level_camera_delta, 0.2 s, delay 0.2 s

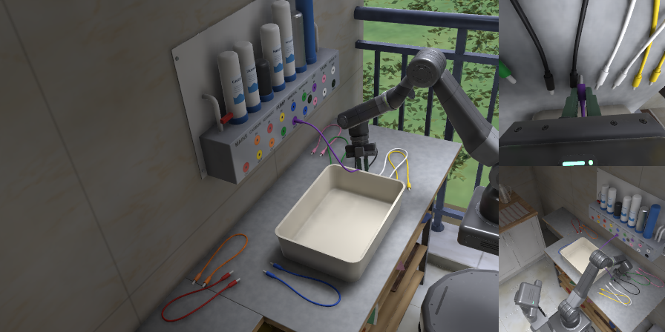R 296 1158 1490, 4 90 -43, 94 -18 -28, 13. Base. Camera 1992, -8 58 81, 99 13 0

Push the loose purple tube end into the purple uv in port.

R495413505507487509488 B500500500
